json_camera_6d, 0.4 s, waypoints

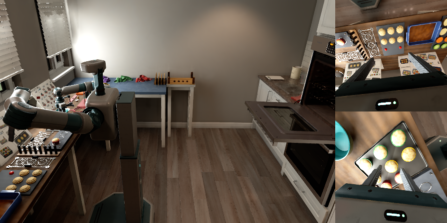R -953 66 2190, -1 91 42, 71 30 -64, 68. L -866 126 1386, -33 85 40, 1 42 -91, 126. Base. Camera 1057, 1 -91 -42
{"right": {"position": [-0.953, 0.066, 2.190], "rotation": [0.708, -0.288, 0.645, 0.706, 0.303, -0.640], "gripper": 0.068}, "left": {"position": [-0.866, 0.126, 1.386], "rotation": [0.943, 0.300, 0.147, 0.007, 0.424, -0.906], "gripper": 0.126}, "base": [0.000, 0.000, 0.000]}

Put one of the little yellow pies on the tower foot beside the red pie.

{"right": {"position": [-0.951, 0.108, 2.207], "rotation": [0.708, -0.289, 0.644, 0.706, 0.303, -0.640], "gripper": 0.068}, "left": {"position": [-0.866, 0.126, 1.386], "rotation": [0.943, 0.300, 0.147, 0.007, 0.423, -0.906], "gripper": 0.126}, "base": [0.000, 0.000, 0.001]}
